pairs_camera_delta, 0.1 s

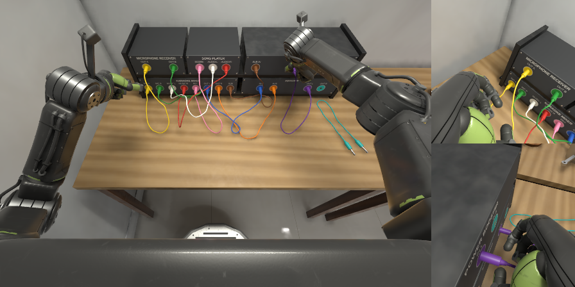R 312 -279 722, -14 4 99, 99 10 13, 15, tips 17 26 106, 17 68 108, 6 44 74, -10 40 66, -21 39 60. L -237 -175 544, 52 -12 84, 81 39 -45, 15, tips 17 -26 107, 17 -68 108, 6 -44 74, -10 -40 66, -21 -39 59. Base. Head 0 58. Camera 639, 0 -52 -85

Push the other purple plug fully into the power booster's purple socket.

R: position x=-1 y=-4 z=+8 rotation rx=+0.0 ry=+0.0 rz=+0.0 grip=+1 thumb thumb_x=+0 thumb_y=+0 thumb_z=+0 index index_x=+0 index_y=+0 index_z=+0 middle middle_x=+0 middle_y=+0 middle_z=+0 ring ring_x=+0 ring_y=+0 ring_z=+0 little little_x=+1 little_y=+0 little_z=-1 | L: position x=+0 y=+0 z=+0 rotation rx=+0.0 ry=+0.0 rz=+0.0 grip=+1 thumb thumb_x=+0 thumb_y=+1 thumb_z=+0 index index_x=+0 index_y=+0 index_z=+0 middle middle_x=+0 middle_y=+0 middle_z=+0 ring ring_x=+0 ring_y=+0 ring_z=+0 little little_x=+0 little_y=+0 little_z=+0 | base forward=+0 left=+0 turn_left=+0.0
